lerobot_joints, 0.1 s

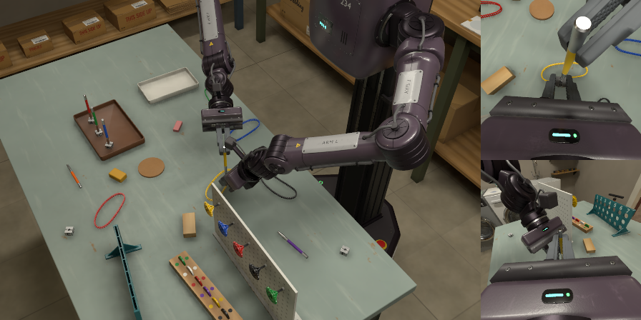R joints 73 47 -116 108 18 0 67, 499 29 169, 44 86 -26, 89 -45 0, 6. L joints 78 44 -110 97 -26 4 67, 504 44 67, 19 -62 -77, -96 -29 0, 19. Torso joints 772. Base. Camera 977 905 1191, -35 -59 -73, -85 53 -1
{"right_j1.pos": 73.1, "right_j2.pos": 47.4, "right_j3.pos": -115.9, "right_j4.pos": 107.9, "right_j5.pos": 17.9, "right_j6.pos": 0.4, "right_j7.pos": 67.0, "right_grip.pos": 6, "left_j1.pos": 78.5, "left_j2.pos": 43.8, "left_j3.pos": -110.4, "left_j4.pos": 97.4, "left_j5.pos": -25.6, "left_j6.pos": 3.8, "left_j7.pos": 66.6, "left_grip.pos": 18, "t1.pos": 771.8, "forward.pos": 0.0, "left.pos": 0.0, "turn_left.pos": 0.0}

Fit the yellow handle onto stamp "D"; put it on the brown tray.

{"right_j1.pos": 72.4, "right_j2.pos": 46.7, "right_j3.pos": -115.9, "right_j4.pos": 107.1, "right_j5.pos": 18.2, "right_j6.pos": 0.5, "right_j7.pos": 66.7, "right_grip.pos": 0, "left_j1.pos": 78.5, "left_j2.pos": 43.9, "left_j3.pos": -110.4, "left_j4.pos": 97.5, "left_j5.pos": -25.6, "left_j6.pos": 3.8, "left_j7.pos": 66.6, "left_grip.pos": 0, "t1.pos": 771.8, "forward.pos": -0.1, "left.pos": 0.0, "turn_left.pos": 0.0}
